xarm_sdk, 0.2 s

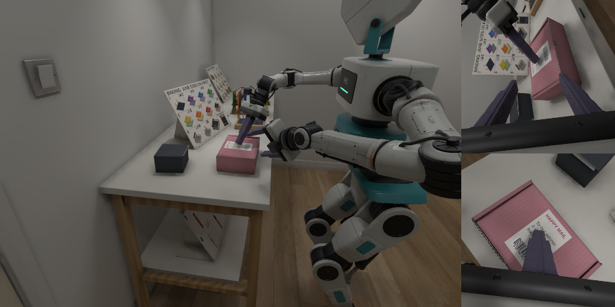R 524 -7 890, 37 34 -87, 68 -73 0, 0. L 440 131 943, 55 -73 -42, -59 2 -81, 80. Base. Camera 407 957 1289, 14 -89 -42, -99 -16 1
right.set_servo_cartesian([524.1, -7.1, 890.2, 179.9, -30.1, 42.9])
right.set_gripper_position(0)
left.set_servo_cartesian([440.4, 130.5, 943.2, -117.3, -24.6, -131.0])
left.set_gripper_position(534)
base.move(0.0, 0.0, 0.0)

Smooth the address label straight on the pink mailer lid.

right.set_servo_cartesian([500.9, -6.1, 897.2, 179.9, -30.1, 42.9])
left.set_servo_cartesian([439.9, 130.4, 943.9, -117.2, -24.5, -131.0])
base.move(-0.2, 0.0, 0.0)
